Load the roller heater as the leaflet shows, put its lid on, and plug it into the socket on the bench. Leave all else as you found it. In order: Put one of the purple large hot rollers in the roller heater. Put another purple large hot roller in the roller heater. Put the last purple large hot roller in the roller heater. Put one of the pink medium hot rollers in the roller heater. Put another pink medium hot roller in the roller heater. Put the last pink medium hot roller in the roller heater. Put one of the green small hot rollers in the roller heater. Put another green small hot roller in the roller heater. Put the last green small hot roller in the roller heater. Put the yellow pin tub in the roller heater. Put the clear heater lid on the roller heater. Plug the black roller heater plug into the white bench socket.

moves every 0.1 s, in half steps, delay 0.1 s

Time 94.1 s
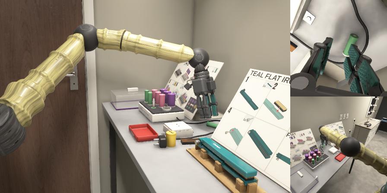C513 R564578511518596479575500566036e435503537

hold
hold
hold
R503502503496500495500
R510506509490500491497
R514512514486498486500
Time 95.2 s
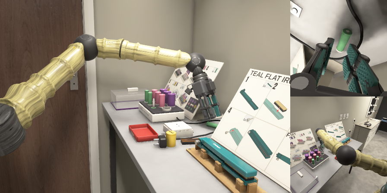C513 R568581514529589466575501566031e432516545

R500522500
R500524500
R500522500
R497516499
R497508499
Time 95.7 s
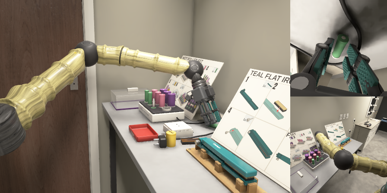C513 R570588515533587462574501567031e432521548

hold
R499500498
R499500498500500500469
hold
R498498501
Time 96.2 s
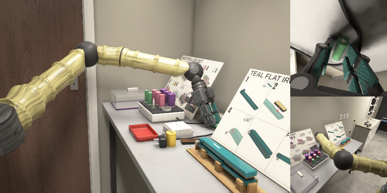C513 R570590515533587463574501567030e432522548

hold
hold
hold
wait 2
R498482501
R498462501
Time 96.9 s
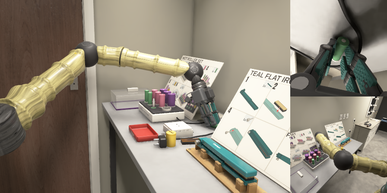C513 R570589515533587462574501567020e432522548

R492432501503502503500e495468487
R484414504507508506500e496456480
R473418509514514512500e498450475
R462436514520520516500
R459452517524522516500
